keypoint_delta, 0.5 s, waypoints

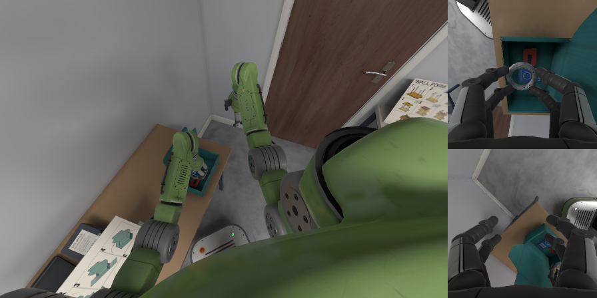R 51 577 553, -9 98 19, 40 21 -89, 80, tips 19 -48 147, 18 48 146, -18 48 146, -18 -48 146. L -135 719 313, 0 100 -2, -93 1 37, 42, tips 18 28 146, 18 -30 147, -18 -23 146, -18 21 146. Base. Camera 863, 0 85 53, 100 0 0

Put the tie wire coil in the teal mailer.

R500501501502500495499498503t500501500i500499500m500500500r500500500 L500555557514499498486499509t499488496i501518496m501511496r501489497 B500500500
